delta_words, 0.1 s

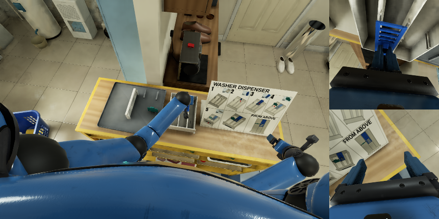R 542 717 185, 36 78 51, 81 2 -59, 94. L 130 821 479, 20 86 47, -98 14 16, 11. Base. Head 9 63. Camera 907, 0 89 45, 100 0 0

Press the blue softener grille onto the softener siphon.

R right 0 L left 1 down 2 away 1 tipaway 0 close 11 B500500500 E500500
